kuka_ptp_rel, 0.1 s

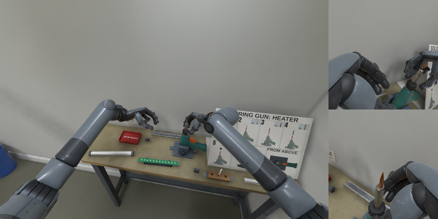R joints 38 28 -38 90 47 -56 39, 648 -10 176, -12 45 -88, 96 26 0, 35, tips 17 22 123, 26 73 124, 6 73 124, -13 40 67. L joints 23 36 -9 88 90 -64 12, 618 159 209, -23 -81 -54, -96 28 -1, 27, tips 17 -25 123, 25 -68 125, 6 -68 124, -13 -41 67. Torso joints 702. Base. Camera 134 15 708, 76 14 -63, 18 -98 0

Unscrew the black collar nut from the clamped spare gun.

R: PTP_REL {A1 -0.13, A2 -0.27, A3 -0.23, A4 -0.33, A5 -0.27, A6 0.36, A7 -0.01}
R: GRIP(25.6)
R: SET_thumb({thumb_x 0.1, thumb_y 1.9, thumb_z 0.4})
R: SET_index({index_x 0.4, index_y -1.2, index_z 0.0})
R: SET_middle({middle_x 0.0, middle_y -1.1, middle_z 0.4})
R: SET_ring({ring_x 0.0, ring_y 0.0, ring_z -1.0})
L: GRIP(27.2)
